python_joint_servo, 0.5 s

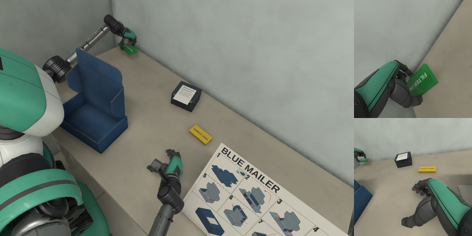R joints 52 104 -41 129 135 -26 11, 476 -207 65, -8 74 -67, 99 11 1, 80, tips 15 -1 124, 21 94 125, 4 94 125, -13 95 122, -28 94 107. L joints 85 36 -19 56 23 -77 -12, 742 494 72, 0 34 -94, -100 -5 -2, 36, tips 15 -10 124, 15 -77 125, 6 -45 63, -10 -43 56, -22 -42 51. Torso joints 95. Base. Camera 220 -492 775, 47 44 -76, 78 -61 13
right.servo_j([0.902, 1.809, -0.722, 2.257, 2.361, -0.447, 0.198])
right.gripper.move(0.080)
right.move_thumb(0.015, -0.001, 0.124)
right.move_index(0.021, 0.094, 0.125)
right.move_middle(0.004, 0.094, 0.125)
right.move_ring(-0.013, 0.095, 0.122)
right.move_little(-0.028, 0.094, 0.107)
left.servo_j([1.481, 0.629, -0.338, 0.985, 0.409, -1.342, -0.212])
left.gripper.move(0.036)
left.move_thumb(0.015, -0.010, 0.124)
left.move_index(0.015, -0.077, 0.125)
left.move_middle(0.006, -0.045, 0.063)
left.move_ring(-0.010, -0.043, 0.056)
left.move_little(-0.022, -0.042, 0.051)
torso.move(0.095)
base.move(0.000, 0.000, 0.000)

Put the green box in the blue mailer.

right.servo_j([0.903, 1.810, -0.722, 2.258, 2.361, -0.446, 0.198])
right.move_index(0.021, 0.095, 0.125)
right.move_middle(0.004, 0.093, 0.126)
right.move_ring(-0.013, 0.095, 0.121)
right.move_little(-0.028, 0.096, 0.107)
left.servo_j([1.458, 0.637, -0.330, 1.034, 0.424, -1.366, -0.211])
left.gripper.move(0.021)
left.move_thumb(0.016, -0.023, 0.123)
left.move_index(0.016, -0.065, 0.123)
left.move_middle(0.006, -0.045, 0.062)
left.move_ring(-0.011, -0.044, 0.055)
